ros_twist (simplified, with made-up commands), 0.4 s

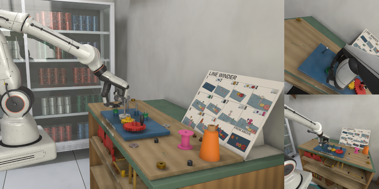R 476 -105 75, -1 0 -100, 98 -20 0, 2, tips 24 49 154, 26 83 156, 9 62 94, -14 60 84, -30 58 76. Base. Camera -91 -1173 389, 55 81 -20, 83 -56 2

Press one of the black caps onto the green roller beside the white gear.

twist: {linear: {x: -0.001, y: 0.001, z: -0.004}, angular: {x: 0.00, y: 0.00, z: 0.00}}
gripper: {position: 0.000}
thumb: {thumb_x: 0.000, thumb_y: 0.000, thumb_z: 0.000}
index: {index_x: 0.000, index_y: 0.000, index_z: 0.000}
middle: {middle_x: 0.000, middle_y: 0.000, middle_z: 0.000}
ring: {ring_x: 0.000, ring_y: 0.000, ring_z: 0.000}
little: {little_x: 0.000, little_y: 0.000, little_z: 0.000}
cmd_vel: {linear: {x: 0.000, y: 0.000}, angular: {z: 0.000}}
